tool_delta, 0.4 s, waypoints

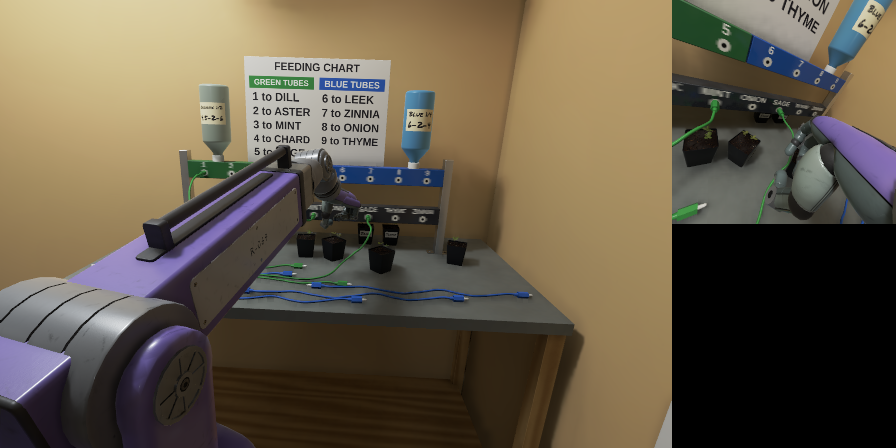R 8 260 883, -7 95 30, 70 -17 69, 9, tips 18 28 104, 18 67 105, 6 36 87, -8 31 78, -18 32 70. Base. Camera 402, 1 28 96, 100 -3 0

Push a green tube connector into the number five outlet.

R575374527537515471499t500500500i500500500m500499500r500500499l500500500 B500500500
